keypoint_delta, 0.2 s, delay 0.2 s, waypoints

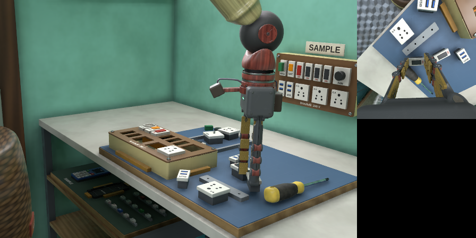R 157 310 795, 0 100 0, 0 0 100, 47. Camera 380, 1 25 97, 100 -2 0

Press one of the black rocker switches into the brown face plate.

R490446510506500510495500492
